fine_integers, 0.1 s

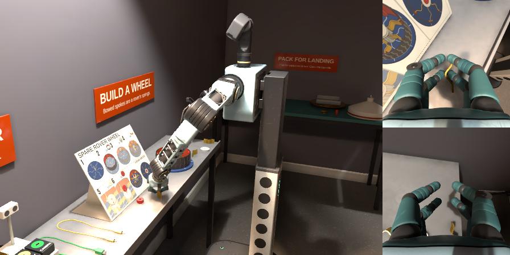R 455 -338 166, 65 -17 -74, 0 -97 23, 20, tips 19 -18 131, 19 18 131, -19 18 131, -19 -18 131. L 342 338 38, 34 -58 -74, -86 -50 0, 2, tips 18 9 131, 19 -9 131, -19 -9 132, -19 9 132. Base. Camera -266 1591 762, 32 -90 -30, -94 -34 2
45495,-33789,16649,27439,1142,10115,1983,1863,-1809,13067,1857,1794,13072,-1857,1782,13123,-1857,-1765,13067,34155,33826,3772,22875,-13143,8851,177,1819,860,13089,1857,-937,13072,-1857,-938,13173,-1857,920,13158,0,0,0

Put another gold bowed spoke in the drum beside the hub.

45512,-33760,16651,27439,1141,10114,1983,1908,-1789,13024,1857,1871,13088,-1857,1816,13133,-1857,-1755,13068,34170,33827,3753,22856,-13143,8856,0,1820,424,13088,1857,-536,13072,-1857,-896,13125,-1857,912,13078,1,16,0
